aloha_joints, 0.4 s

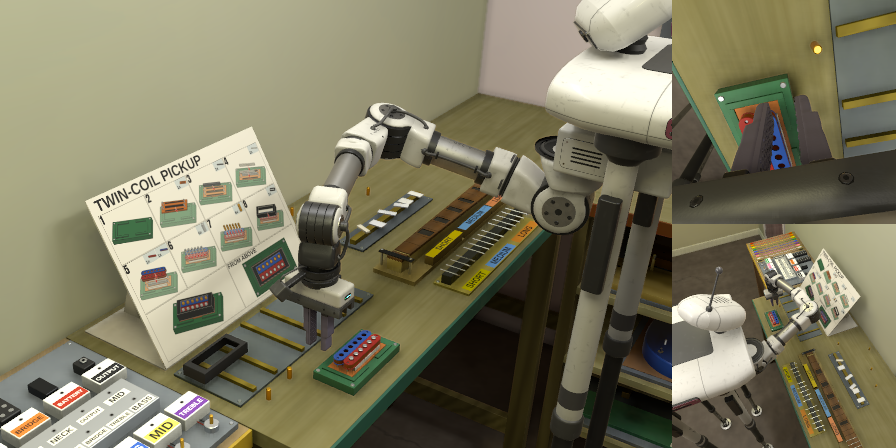R joints -12 106 -94 99 -75 84 19, 485 453 81, -1 -1 -100, 100 0 -1, 20. Torso joints 661. Base. Camera -175 1440 910, 48 -75 -45, -83 -55 3
[-0.203, 1.842, -1.643, 1.729, -1.305, 1.463, 0.335, 0.18, 0.661, 0.000, 0.000, 0.000]

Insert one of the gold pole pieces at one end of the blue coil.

[-0.267, 1.784, -1.700, 1.556, -1.350, 1.451, 0.223, 0.19, 0.662, 0.000, 0.000, 0.000]
